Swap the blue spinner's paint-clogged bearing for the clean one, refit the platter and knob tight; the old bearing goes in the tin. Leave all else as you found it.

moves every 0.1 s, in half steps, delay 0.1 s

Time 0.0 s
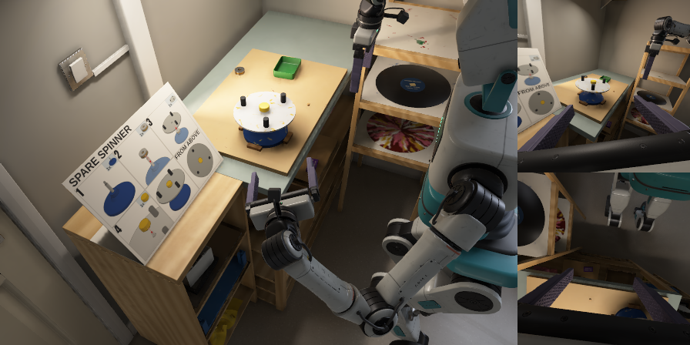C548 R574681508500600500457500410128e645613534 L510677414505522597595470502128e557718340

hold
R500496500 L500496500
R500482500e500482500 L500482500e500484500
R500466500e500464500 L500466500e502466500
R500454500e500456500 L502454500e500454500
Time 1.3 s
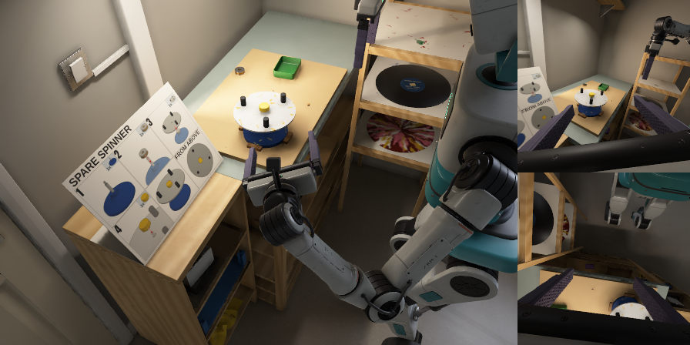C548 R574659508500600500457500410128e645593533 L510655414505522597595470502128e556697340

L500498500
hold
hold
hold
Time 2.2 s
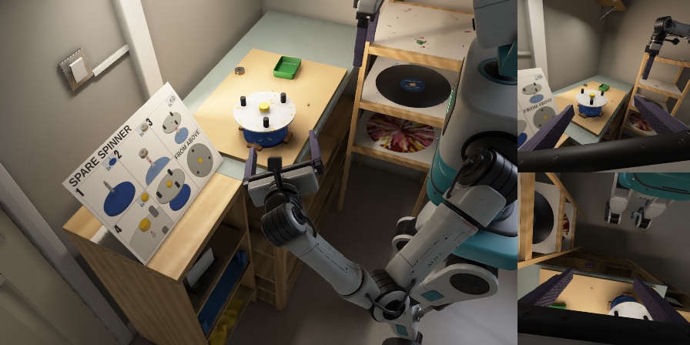C548 R573659507500600500458500409128e643591534 L510654411503522597595470504128e558695338

R498500498 B500500544
L500500498 B500500552
B500500559
L500500498 B500500566
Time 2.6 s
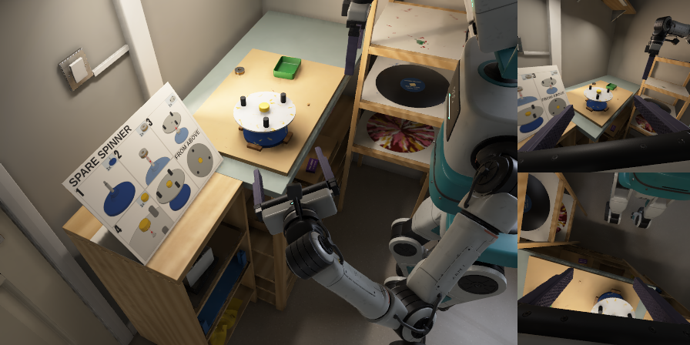C548 R563659497500600500470500405128e629591532 L513654394491522597594470516128e570695328

B500500572
L500500498 B500500575
R500498498 B500500578
B499500579
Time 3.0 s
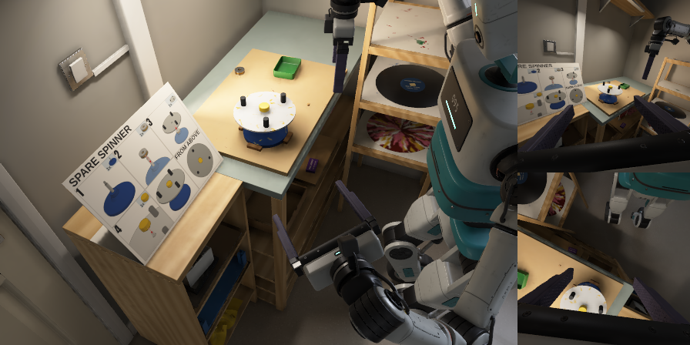C548 R549659477500600500491500400128e606591526 L522654366470522593589470535128e592695314

B499500579
R500500500 B500500578
B500500575
B500500571
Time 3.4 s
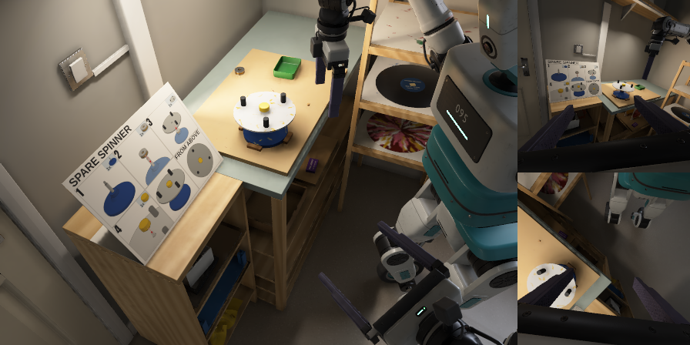C548 R539658453500600500515500401128e582591514 L540654338449522583578470556128e620695304

B500500565
B500500558
R500500502 B500500551
L498500502 B500500542
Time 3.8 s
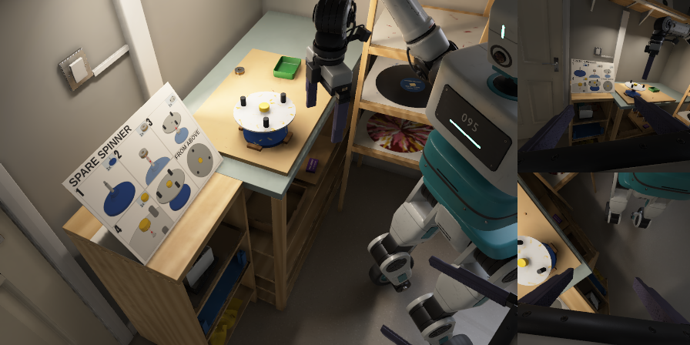C548 R535658431500600501535501406128e565591499 L559654319433522571565470570128e644695302

B500500533
R500500502 B500500523
B500500513
R500500502 L498500502 B502500504
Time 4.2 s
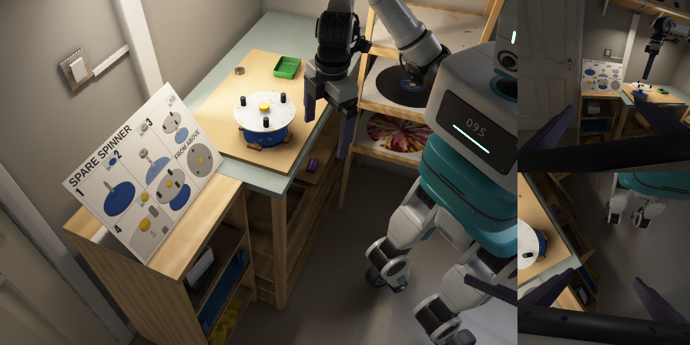C548 R535658419500600501545500410128e558591491 L570654310426522564557470577128e657695302

B510500499
B523500499
B536500500
B547500500
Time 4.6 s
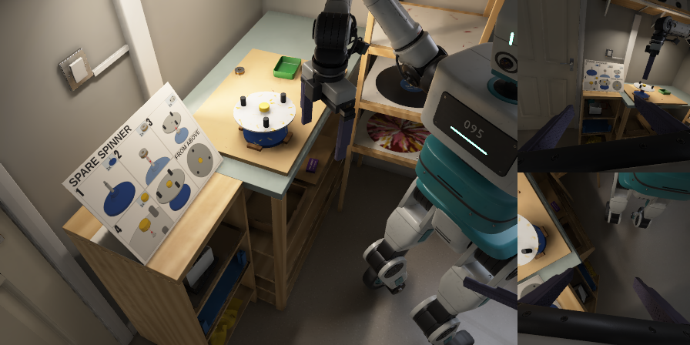C548 R530658416500600500545500411128e549591487 L565654308426522563557471577128e650695298

B555500500
B560500500
B563500500
B563500500
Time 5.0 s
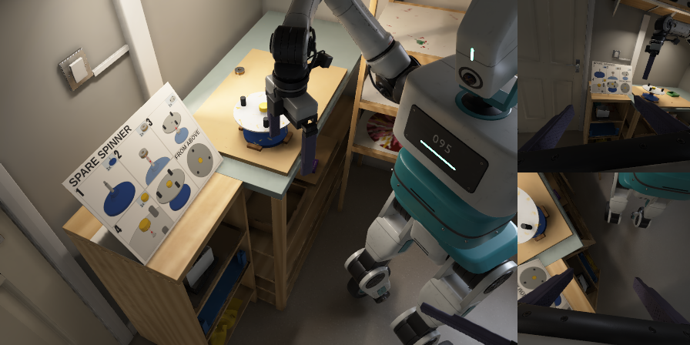C548 R511658406500600500545500411128e533591478 L546654298426522563557470577128e633695290

B560500500
B554500500
B547500500
B537500500
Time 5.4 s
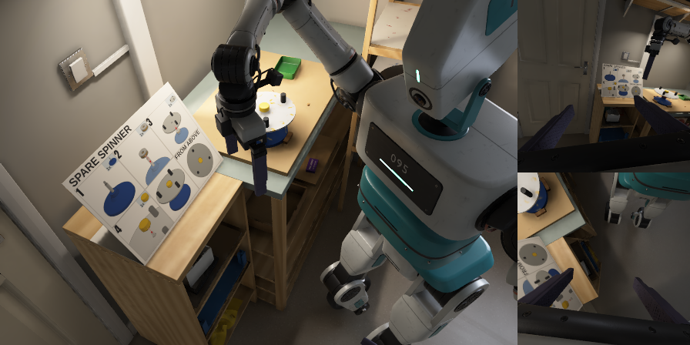C548 R487659394500600500545500411128e509591466 L522654286426522563557470577128e609695278

B525500500
B513500500
B503500498
B499500491
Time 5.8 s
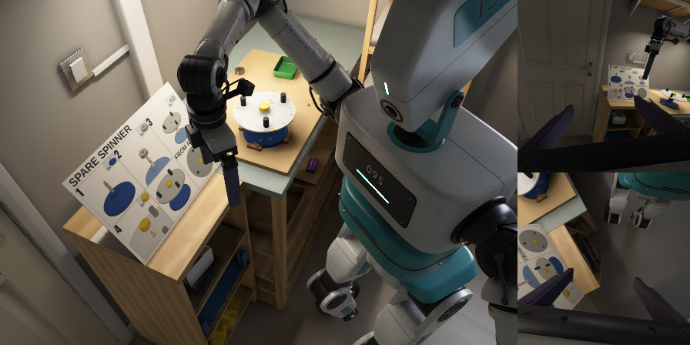C548 R476659389500600501545500411128e498591461 L511655280426522563557470577128e598695272

B500500481
B501500472
R496502502 L496500502 B502500464
R500500502 B502500455
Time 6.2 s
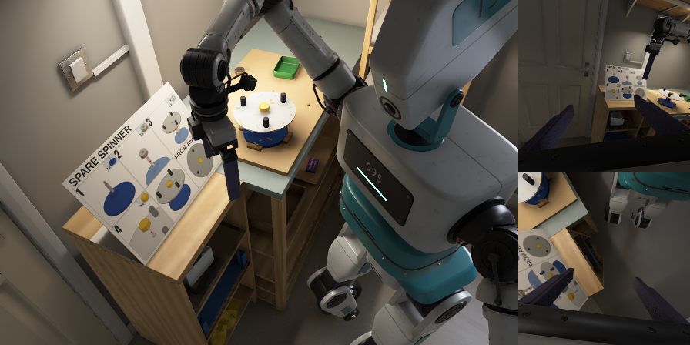C548 R476658395500600500540500409128e502591465 L506654284429522567561470574128e592695272

B503500448
R500500502 B503500441
B503500435
L498500502 B503500430
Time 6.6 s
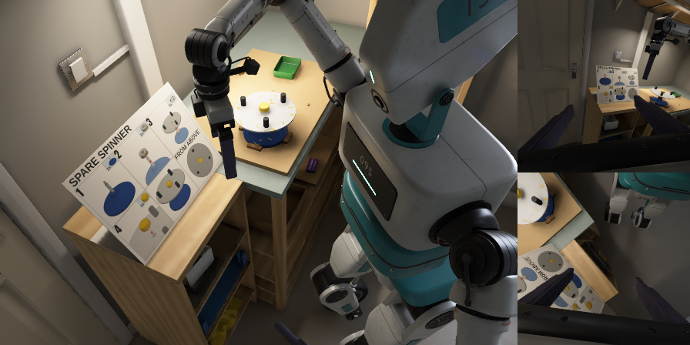C548 R477658411500600500526500403128e513591477 L489654298440522577571470564128e573695272

B503500426
B503500422
B503499420
B503499419
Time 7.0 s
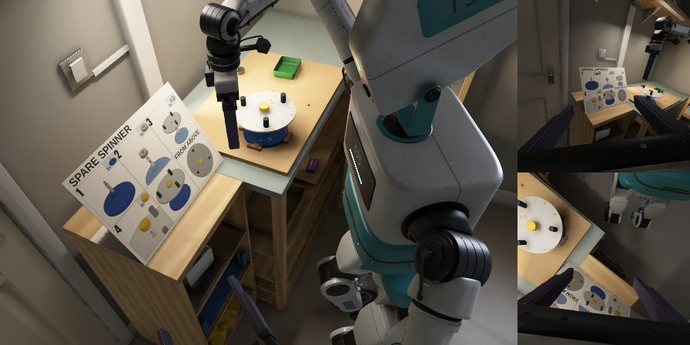C548 R482659435500600500504500400128e533591491 L468654322459522589584470546128e544695278

B503500420
L500500500500500500500 B503500421
B503500423
B503500426
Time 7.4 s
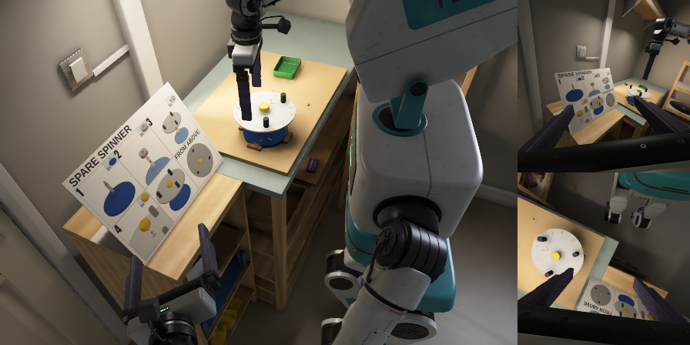C548 R494658459500600500479500402128e557591501 L453654352482522596592470524128e516695291

B503500430
L502500498 B503500436
B502500442
L500500498 B502500449
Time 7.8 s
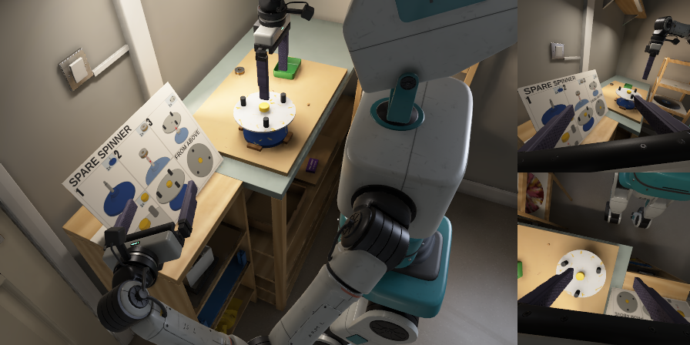C548 R509658477500600500459500409128e579591504 L447654381503522597595470504128e495695308

B502500456
B502500465
L498500498 B501500473
R498500498 B500500482
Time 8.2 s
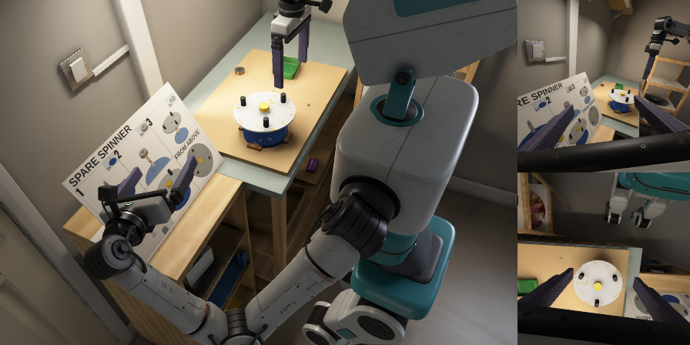C548 R521659486500600500447500415128e594591504 L445654400516522596595470491128e483695321

L500500496 B500500492
hold
hold
hold
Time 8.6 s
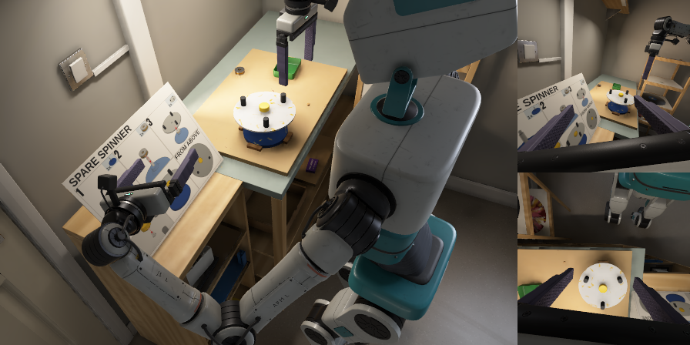C548 R523658488500600500444500417128e597591503 L446654404519522596595470488128e481695324

hold
hold
R500498502500502500500
R504496508500504502500
R507494518502508504500
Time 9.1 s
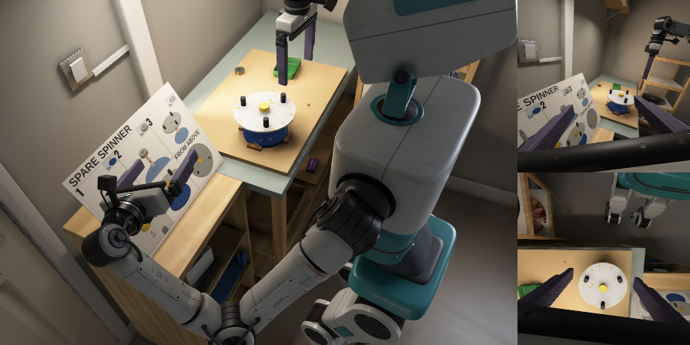C548 R523658488500600500443500418128e597591503 L445654404519522596595470488128e481695324

R510492527502514504500
R514488533502518506500e532496498
R518484541502522508500e542496496
R521482545501526510500e548500499
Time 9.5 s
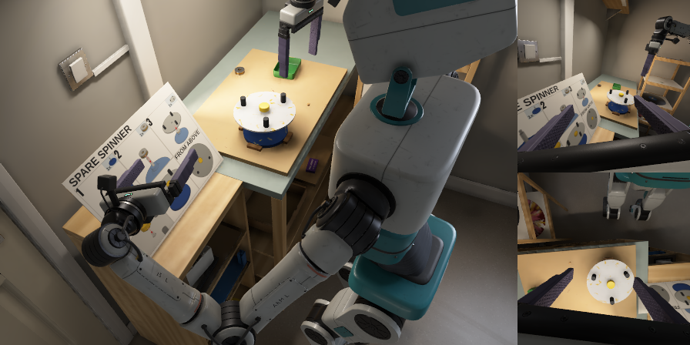C548 R526656494496600501434498425128e602591504 L445654404519522596595470488128e481695324

R527482552499530512500e554504501
R531482554499532512500e560508500
R535484556497534514500e562512500
R539486556495538516500e568518500
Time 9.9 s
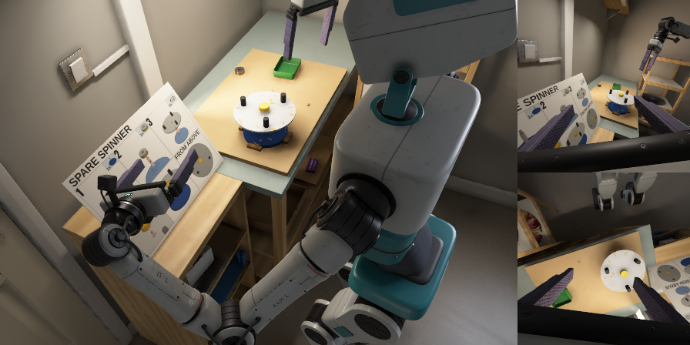C548 R532652506487599503419491442128e614592504 L446654404519522596595470488128e481695324

R543488557493540516500e570524500
R545494555491540517500e570530502
R543500551487540519500e570538502
R539506544483538519500e568546504
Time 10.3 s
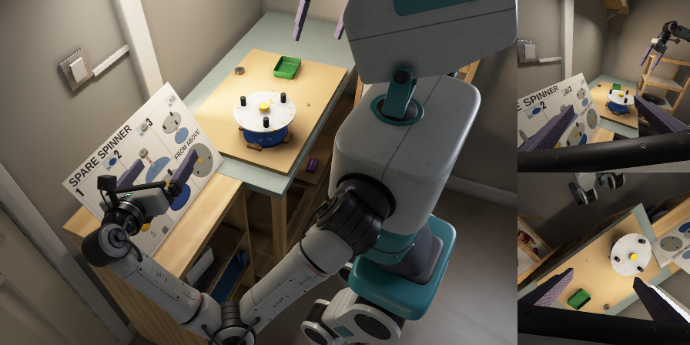C548 R541650518474597502408476469128e630597504 L446654404519522596595470488128e481695324

R536512538481538519500e562554506
R530518532479536519500e558560507
R521524521475532519500e549568511
R509530513473530518500e539572514
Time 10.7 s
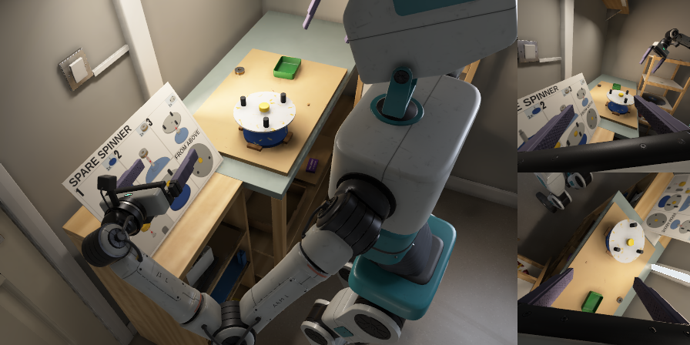C548 R549653525459591496409459501128e644609505 L446654404519522596595470488128e481695324

R498534502471526518500
R484534491469520516500e519578519
R473534480469516516500e505578522
R462534472469512512500e494578526
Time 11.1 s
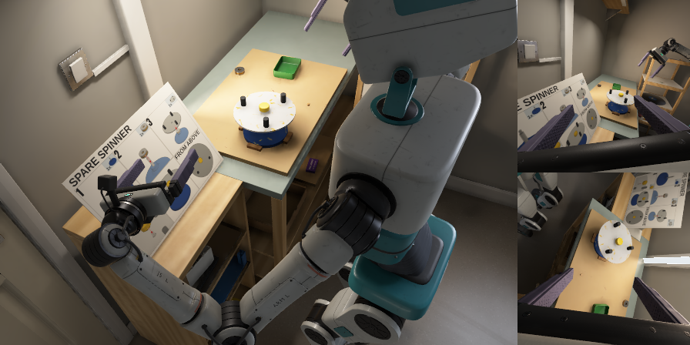C548 R547661525445582484418450527128e650627509 L446654404519522596595470488128e481695324

R456530467469508508500e476574533
R452530467472502504500e460572540
R446530465476498499500e444570539
R442528461478496495500e430558540 Le502496500
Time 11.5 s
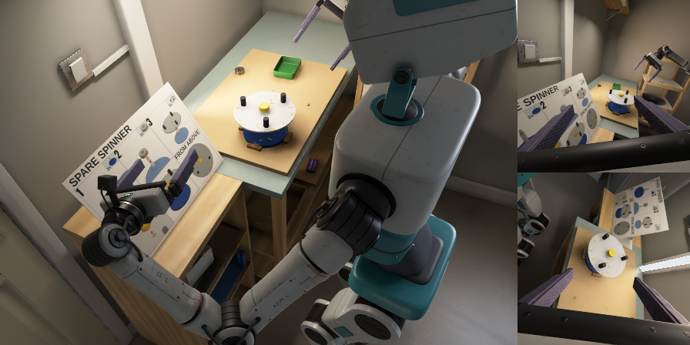C548 R537667518440574470422453542128e646643516 L446654404519522596595470488128e481695324

R438526458483494491500e420544537
R438526460487492483500e404532536
R440528466493492478500e394516532
R442526467497492476500e394502524
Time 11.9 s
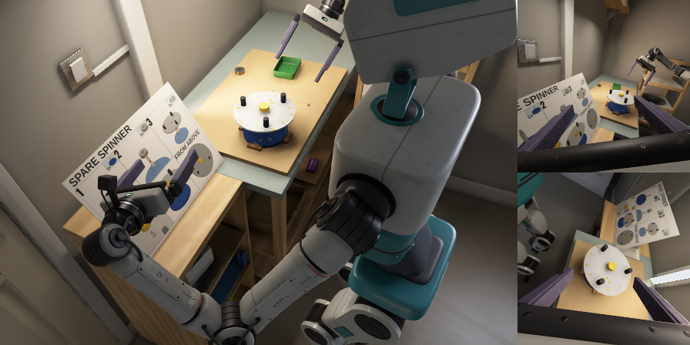C548 R524673509449575458416467543128e628654524 L446654404519522596595470488128e481695324

R446522467504494474500e397492516
R452520471510496473500e403488508
R457516477514498473500e406476502
R461510482516498475500e412466497
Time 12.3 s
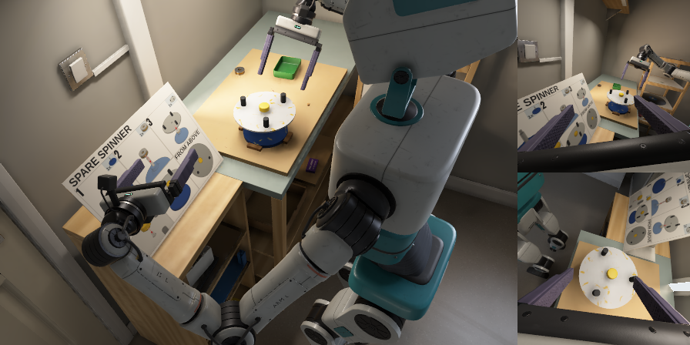C548 R512678503468585459409484538128e605653528 L445654404519522596595470488128e481695324

R467504484519500477500e418466491
R471500486521502477500e427464486
R476498493523502479500e431458482
R478494497525502481500e443462481
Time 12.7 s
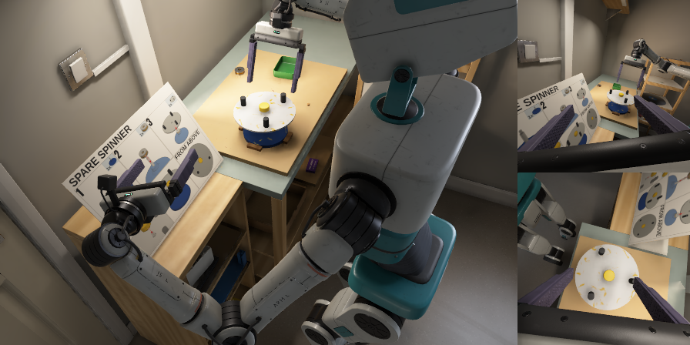C548 R505679499485595472407496537128e586645526 L446654404519522596595470488128e481694324

R482490499523504485500e447460479
R486488499521506487500e457462479
R488488501521506489500e465470480
R490488501518504493500e471474482
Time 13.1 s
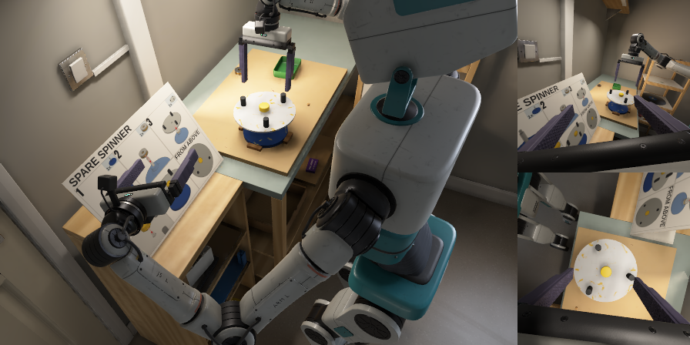C548 R501677499495599489408500539128e575637522 L446654404519522596595470488128e481695324

R494490502514504493500e479478485
R496492504510502495500
R496494504508502498500
R498498500
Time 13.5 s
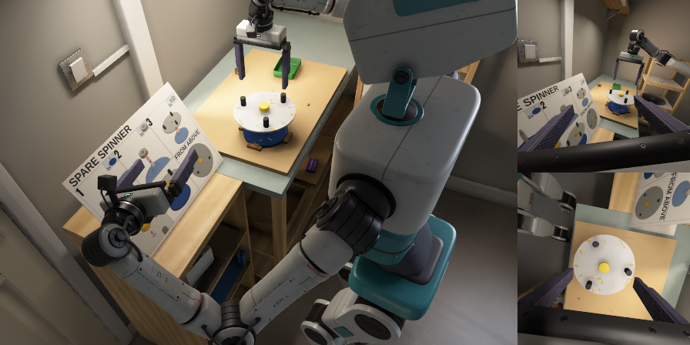C548 R500675500500600499409500542128e569632518 L446654404519522596595470488128e481695324

hold
R500500500
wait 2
R500500500500542498474e508466494 L511510525496504504494
R500500500500584498460e514452493 L521522549492508508485
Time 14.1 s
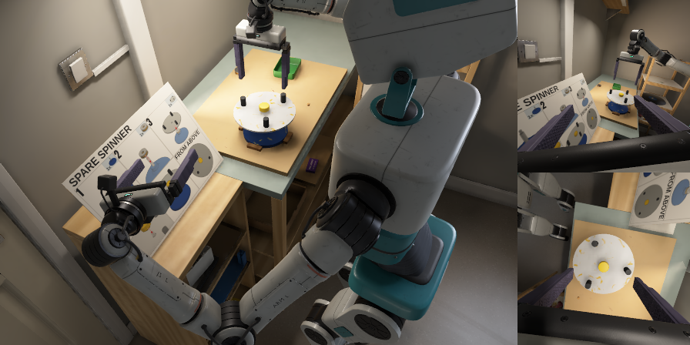C548 R500675500500600500409500542128e569631518 L446654404519522596595470488128e481695324

R500498500500600500460 L528532572487510511500
R500500500500602502460 L533538586483512515474
R500500502500602502460 L535542594483514517500
R500500502498600500467 L535542594483514517489e477490555
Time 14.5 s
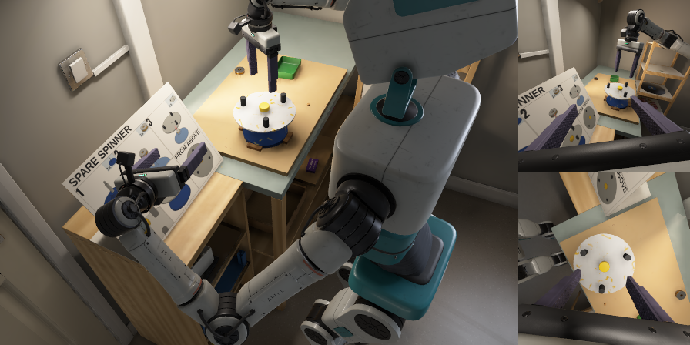C548 R500675500500600500457500590088e571624517 L451661419524533591596477483103e478694330

R500500500498600500500 L533542592481514517500e478490563
R500500498500602500500 L531544592481514517488
R500500500500602500500 L529544594481514517500
R500500500500600500500e504486496 L527544594481514517489
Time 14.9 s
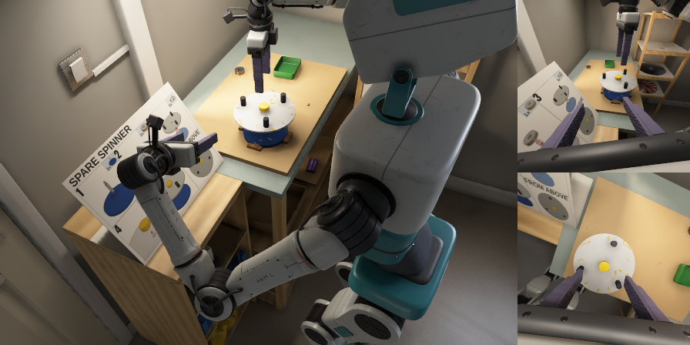C548 R500675500500600500532500595083e571622517 L459670439529548583596486475080e473691343

R500500500500600500500 L523544593481514519500
R500498498500600500500 L521542593479516519487
R500500500500602500500 L519542593479516519500
R500500502498602500500 L517540591481516519494
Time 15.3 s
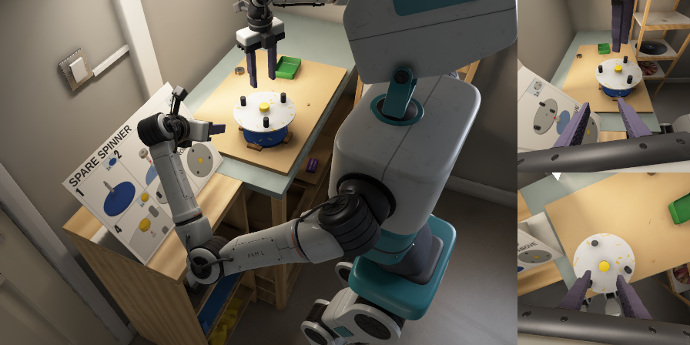C548 R500674500500600500588500547055e572620516 L464680459531564570593494465056e469685360

R500500500498602500500e504482494 L512532577483512517500e507464583
R500500500500600500500 L507522554487508513500
R500500498500600500500 L502512528
R500504498500594500497 L500504508498500502500
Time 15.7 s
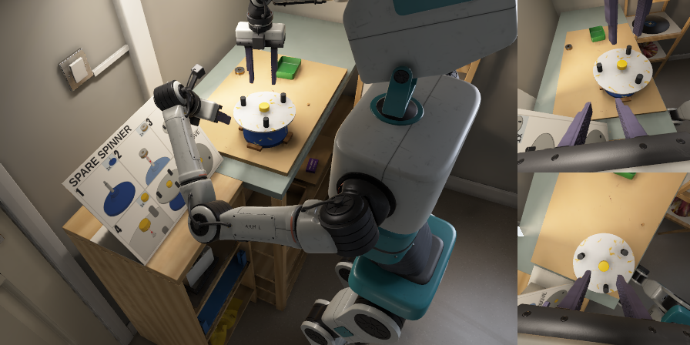C548 R500675500500600500596500473055e573616515 L467687476529576558590500456050e470676378

R500520500500560498500 L500500502500500500500
R500542500500522500494
R500568502
R500582502
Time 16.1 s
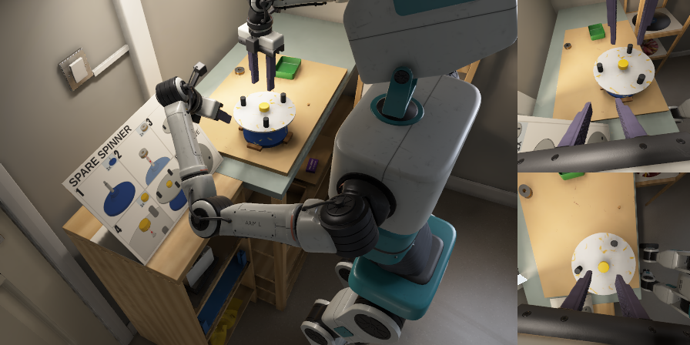C548 R500679500500600500574500433049e573617515 L467687477529577557589500455050e470676379

R500580500
R500568500
R500550500
R500536500500500500497
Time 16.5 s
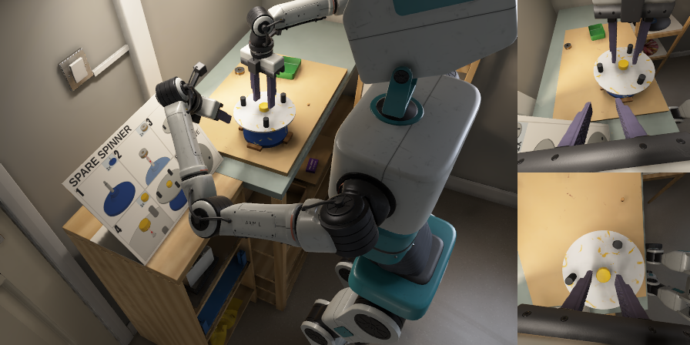C548 R500696500500600500574500433049e573624518 L467687477529577558589500455050e470676379

R502520500
hold
hold
hold
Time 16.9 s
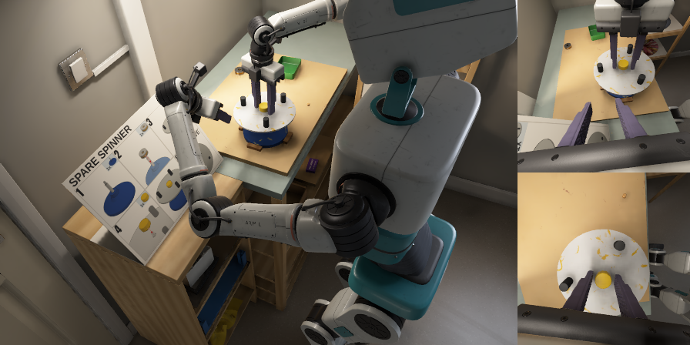C548 R500701500500600500574500433046e572626518 L467687477529577558589500455050e470676379

hold
hold
R500500500500500500496
hold
R500500500500500500472
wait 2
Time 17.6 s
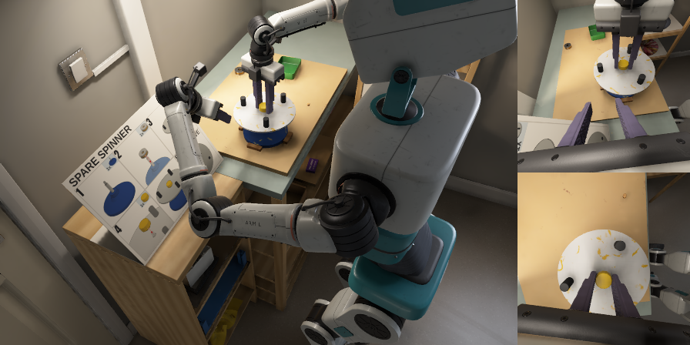C548 R500701500500600500574500433033e572626518 L467687477529577558589500455050e470676379

hold
R502500498498496500500
R502502498498490500500
R502504498500480500500
R502504498500470498500
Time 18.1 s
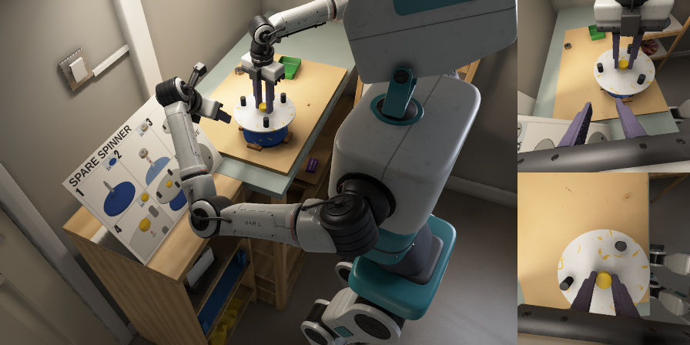C548 R500701500499600500577500436033e573626519 L467687477529577558589500455050e470676379

R502504498500452498500
R502504498500428500500e500502500
R502504498500434500500
R502504498500466500500
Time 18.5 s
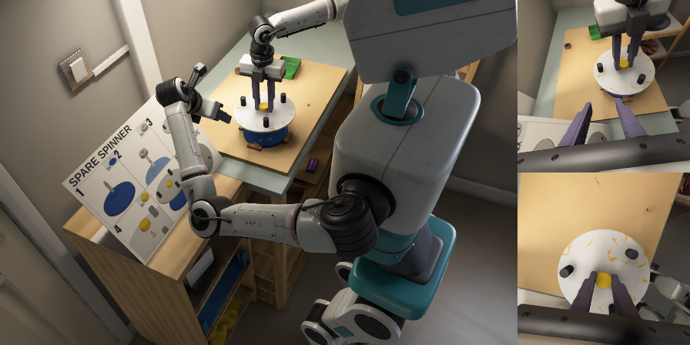C548 R500701500500600500596500471033e573627519 L467687477529577558589500455050e470676379

R502504498500490500500
hold
hold
R502504498500454500500
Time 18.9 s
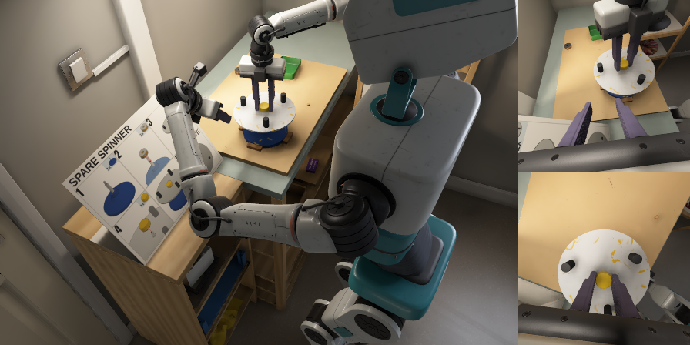C548 R500701500500600500598500479033e573627519 L467687477529577558589500455050e470676379

R502502498500406500500
R502502498500390500500
R502502498500390500500
R502502498500388500500
